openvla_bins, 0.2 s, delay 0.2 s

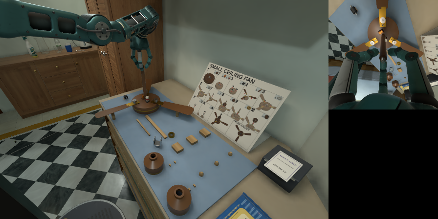R -118 -229 831, 2 81 58, 88 26 -40, 27, tips 0 -22 152, 18 11 152, -19 11 152. Base. Camera 566, -2 -81 -58

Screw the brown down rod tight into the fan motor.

128 128 128 128 130 130 32 128 131 128 124 127 128 132 126 128 128 128 128
